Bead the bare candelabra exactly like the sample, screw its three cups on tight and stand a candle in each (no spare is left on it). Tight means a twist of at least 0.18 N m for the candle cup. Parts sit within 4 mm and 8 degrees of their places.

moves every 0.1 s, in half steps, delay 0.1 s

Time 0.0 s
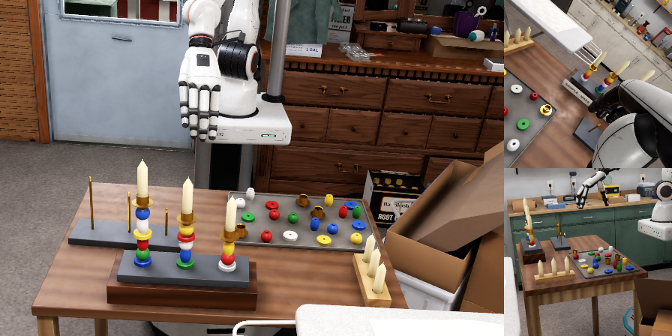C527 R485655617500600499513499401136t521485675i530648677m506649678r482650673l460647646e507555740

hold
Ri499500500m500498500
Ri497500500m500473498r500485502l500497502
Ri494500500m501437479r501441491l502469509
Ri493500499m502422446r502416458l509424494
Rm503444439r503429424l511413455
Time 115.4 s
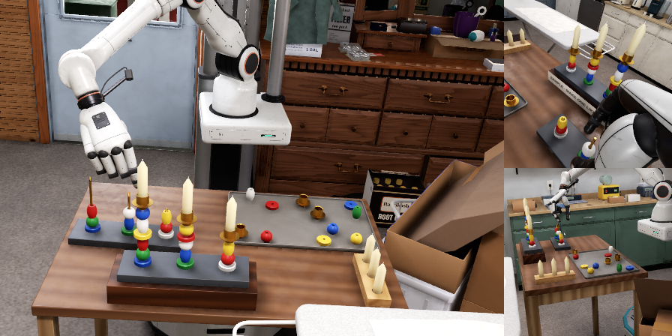C527 R447679578528595516540503409025t521534676i522599678m509562602r486558593l469556583e465577673

R600518538506496501500m500500503l501499501
R600520538506494503500m500500503
R600520538506494503500
R600522540506496503500
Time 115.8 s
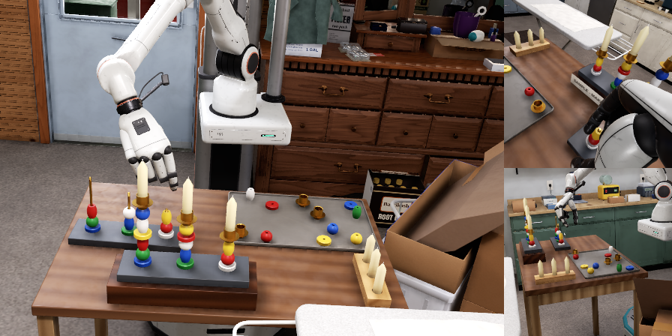C527 R469684587526594521543508410024t521534676i522599678m509561605r486557594l470555584e476569677

R598524537504496502500
R598526537504496502500
R598526537506496503500
R596526537504496502500
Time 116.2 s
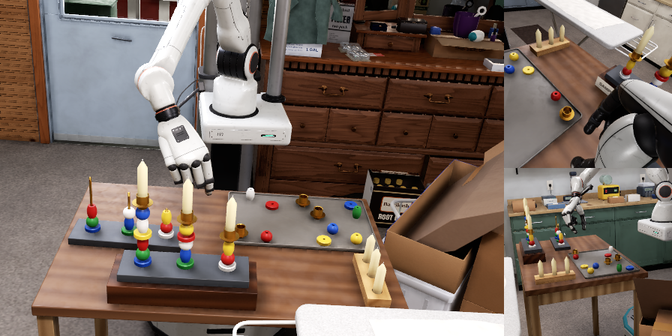C527 R491690595523594526545513412024t521534676i522599678m509561605r486557594l470555584e485564681

R596528537504496502500
R598530537504496500500
R597530535504496500500
R594530537504496502500
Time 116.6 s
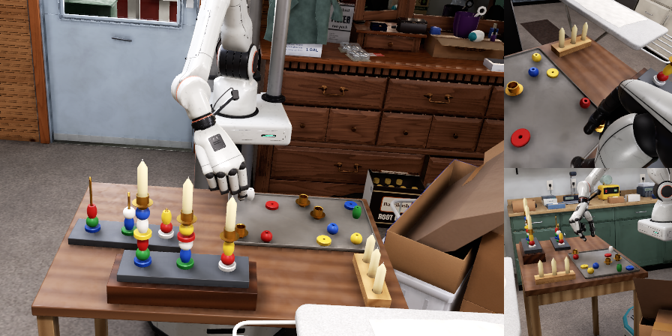C527 R515698604520593530548518414024t521534676i522599678m509561605r486557594l470555584e493562682

R594532537504496502500
R594532537504496502500
R591532534502496502500
R573526528502498500500
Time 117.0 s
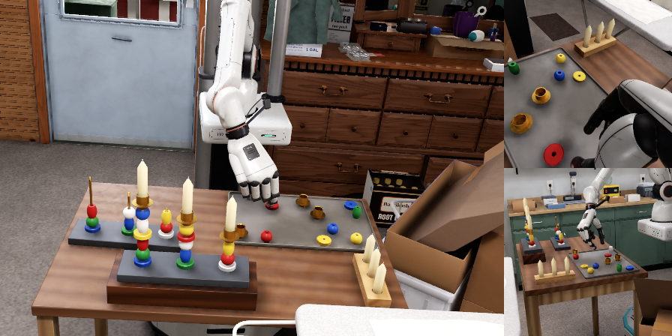C527 R533705611516593534550522416024t521534676i522599678m509561605r486557594l470555584e501562682

R550516520
R523508511500500498500
hold
hold
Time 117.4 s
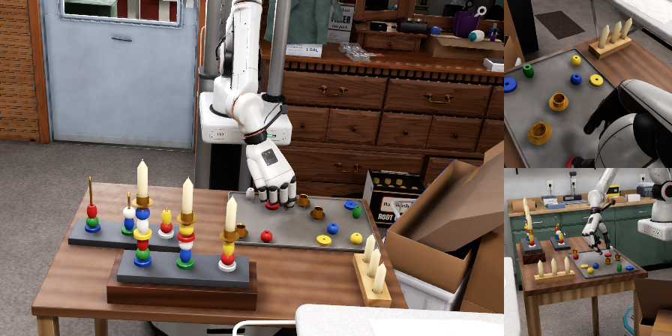C527 R540707613516592535551523417024t521534676i522599678m509561605r486557594l470555584e504563681

R498496500
Rt498486500i504492500
Rt496473501i504488498
Rt496475500i504488497
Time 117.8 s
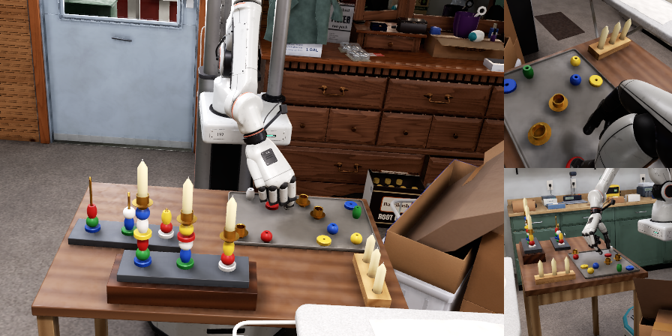C527 R540707613516592535550522417038t518516677i525589677m509562605r486557594l470555584e503563681

Rt498483500i503488497
Rt499488499i503488496
Ri502488496
Rt499494500i501488495
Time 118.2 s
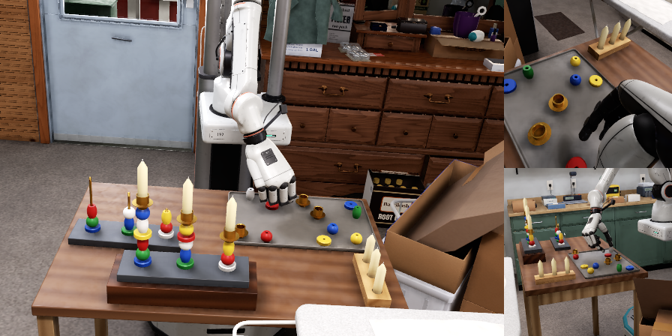C527 R540707613516592535550522417046t516501676i529575672m509562605r486557594l470555584e503563681

Ri500489495
Ri500489495
Ri500490495
hold
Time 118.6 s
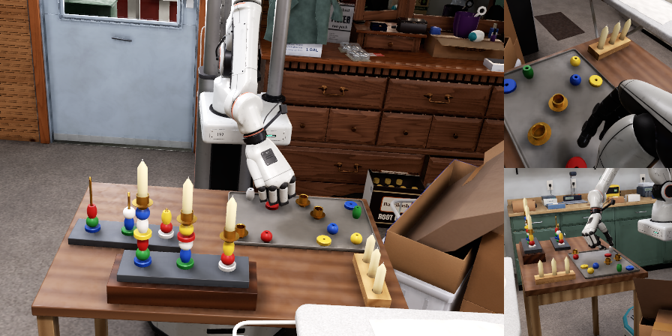C527 R540707613516592535550522417042t516499677i529562667m509562605r486557594l470555584e503563681

Ri500496498
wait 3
R498500502
hold
hold
